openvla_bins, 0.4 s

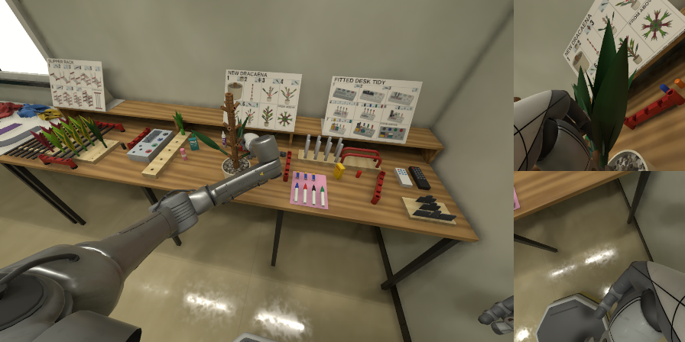R 435 277 353, -81 53 25, 47 33 82, 14, tips 15 29 134, 16 72 136, 7 47 80, -11 44 71. L -39 -80 856, -32 45 83, 17 89 -42, 13, tips 15 -30 134, 17 -71 135, 7 -47 74, -11 -44 66. Base. Camera 714, 0 -73 -69

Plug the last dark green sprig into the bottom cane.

128 128 128 128 128 128 35 128 128 128 128 128 128 128 128 128 128 128 128 127 126 123 128 128 128 35 128 129 128 128 128 128 128 129 132 128 129 131 128 128 128
